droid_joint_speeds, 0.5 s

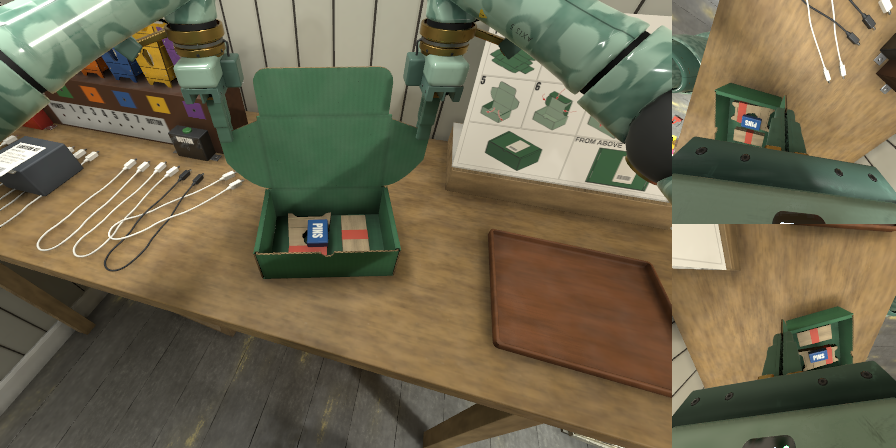R joints 101 18 -72 61 136 -139 7, 600 -145 202, -3 0 -100, -100 2 3, 2. L joints 102 24 -76 67 139 -136 8, 591 180 204, -3 1 -100, 100 8 -3, 2. Torso joints 294. Base. Head 0 49. Camera 163 0 467, 66 0 -75, 0 -100 0

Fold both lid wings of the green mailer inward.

[0.23, 0.19, -0.44, 0.59, 0.07, 0.51, 1.80, 1.00, 0.29, 0.17, -0.47, 0.55, 0.04, 0.55, 1.72, 1.00, 0.000, 0.000, 0.000, 0.000, 0.00, 0.00]
